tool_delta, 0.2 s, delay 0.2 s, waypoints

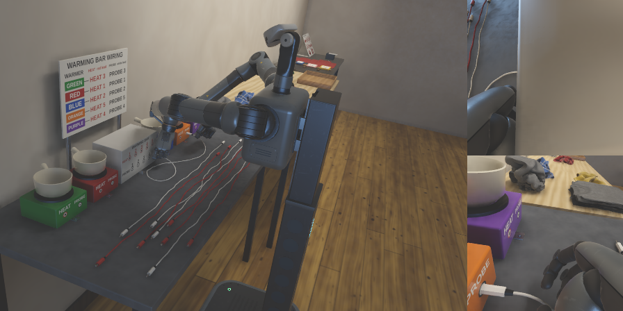R -73 794 1931, -41 90 17, 56 10 82, 9, tips 17 28 107, 26 64 109, 6 43 74, -13 40 66. L -246 794 1644, -19 91 36, 0 -37 93, 0, tips 12 -36 106, 25 -58 109, 6 -45 63, -14 -43 56. Base. Camera 827, 5 41 91, 99 -13 0

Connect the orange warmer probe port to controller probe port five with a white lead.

R500500500499499500499t499501500i500500500m500500500r500501499 L500500501501499500506t501504500i500496500m500500500r500500499 B500500501
